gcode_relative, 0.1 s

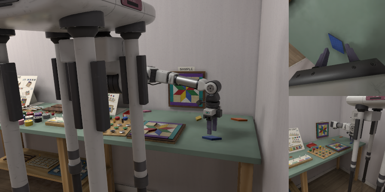R 535 -379 49, -1 1 -100, 95 -31 -1, 50. Base. Camera -609 -487 479, 90 37 -21, 37 -93 -4

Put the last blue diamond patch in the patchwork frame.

G91 G1 X1.0 Y-0.4 Z-7.4
